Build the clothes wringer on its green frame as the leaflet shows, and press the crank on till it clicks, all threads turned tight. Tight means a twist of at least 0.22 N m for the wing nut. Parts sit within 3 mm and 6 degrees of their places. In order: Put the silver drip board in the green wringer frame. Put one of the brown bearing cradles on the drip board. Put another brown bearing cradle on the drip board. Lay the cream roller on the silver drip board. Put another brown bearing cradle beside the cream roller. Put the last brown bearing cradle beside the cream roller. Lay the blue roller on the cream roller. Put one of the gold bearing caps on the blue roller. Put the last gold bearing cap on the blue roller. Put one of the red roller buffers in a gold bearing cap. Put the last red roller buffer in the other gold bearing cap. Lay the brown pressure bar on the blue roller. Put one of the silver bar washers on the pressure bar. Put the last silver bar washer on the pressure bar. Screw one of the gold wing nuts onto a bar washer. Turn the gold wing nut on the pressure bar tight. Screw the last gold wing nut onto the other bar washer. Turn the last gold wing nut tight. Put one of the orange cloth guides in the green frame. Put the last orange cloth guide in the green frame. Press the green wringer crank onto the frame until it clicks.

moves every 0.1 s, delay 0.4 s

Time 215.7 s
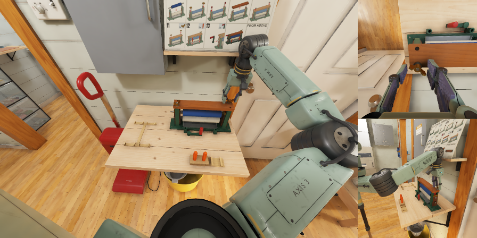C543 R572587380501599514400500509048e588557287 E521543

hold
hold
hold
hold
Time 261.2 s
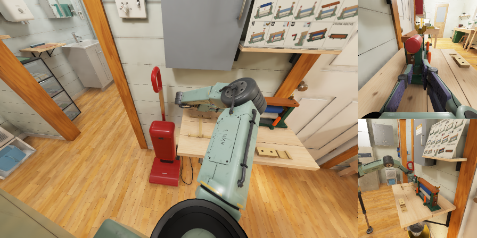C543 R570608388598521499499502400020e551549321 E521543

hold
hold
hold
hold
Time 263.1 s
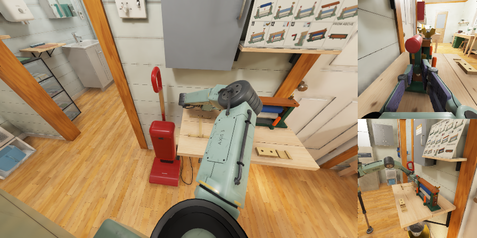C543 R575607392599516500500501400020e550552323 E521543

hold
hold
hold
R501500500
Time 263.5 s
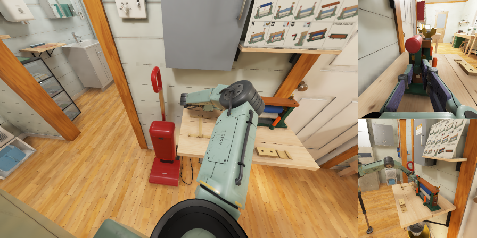C543 R577607392599517500500501400020e551551322 E521543

R502500500
R503500499
R503500499
R503499499
R505499499
R506499499
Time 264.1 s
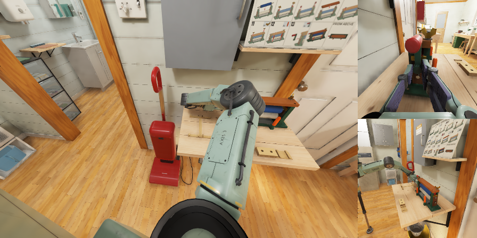C543 R578608392599517500500501400020e551551322 E521543

R506499499
hold
hold
R503499500
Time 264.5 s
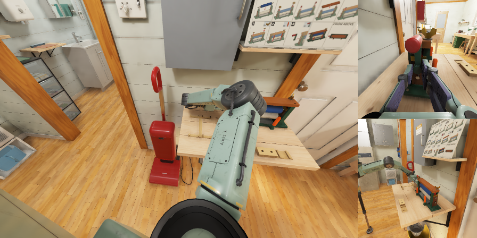C543 R579608392599517500500501400020e552551321 E521543

R500499500
R497499500
R495499500
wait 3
R497499500
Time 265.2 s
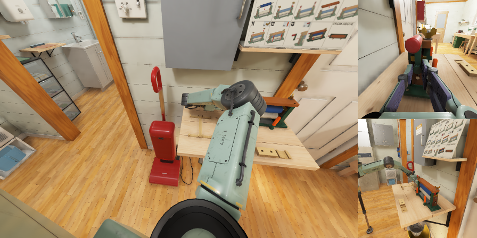C543 R579608392599517500500501400020e552551321 E521543

hold
hold
R499499500
R502499500
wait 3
R500499499500500500510
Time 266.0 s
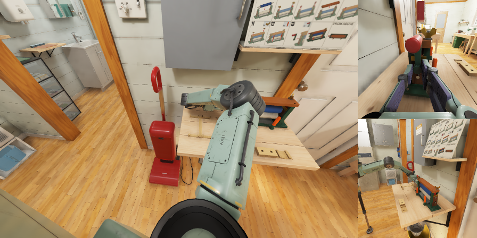C543 R578608392599517500500501400020e551551322 E521543

R500499499500500500509
hold
R500501500
hold
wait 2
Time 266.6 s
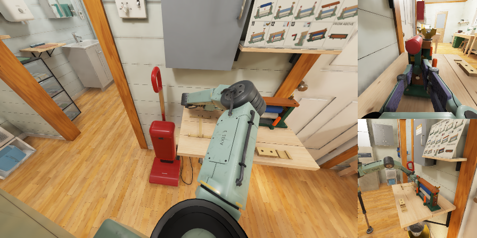C543 R578607392599517500499501400026e551551322 E521543

R492499500
R483497500500499500531
R475495500500496500500
R473495498500492501500
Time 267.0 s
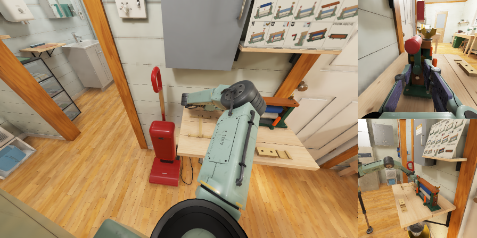C543 R578607392599517500500501400030e551551322 E521543

R475497496500486501500
R480500495500483500500e511485488
R485503494500485500500e515495490
R488505493500489499500e512499493
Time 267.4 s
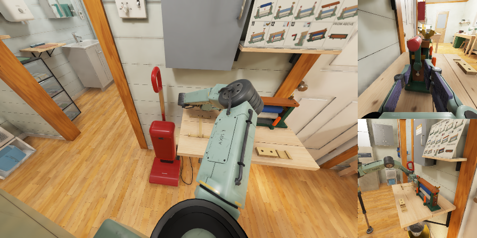C543 R572606392599517502502501400035e550550322 E521543

R492504494500494499500
R495502495
R496501497500499500500
R497501498
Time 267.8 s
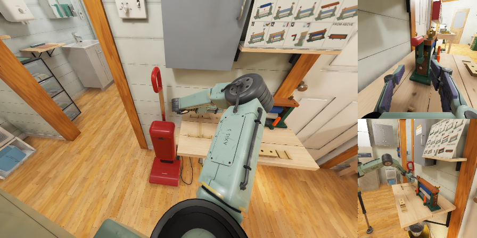C543 R564606390596517521522501402061e553545318 E521543

R499501499
hold
hold
hold
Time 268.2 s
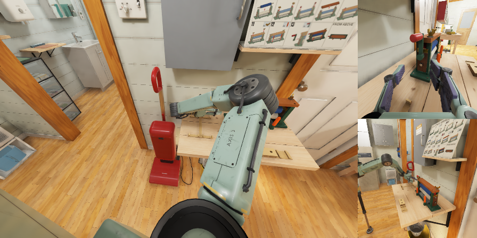C543 R561607388594516529529501404061e554545317 E521543

hold
hold
hold
hold
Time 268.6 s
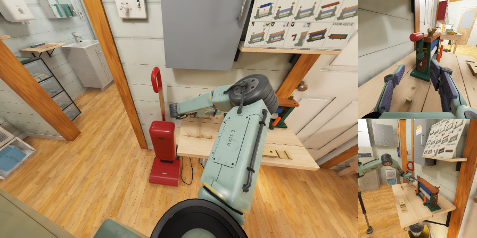C543 R560608388594516529530501405061e554545317 E521543

hold
hold
hold
hold
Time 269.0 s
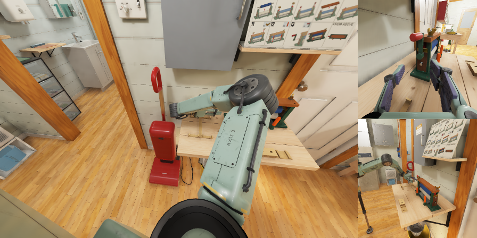C543 R560608388594516529530501405061e554545317 E521543

done
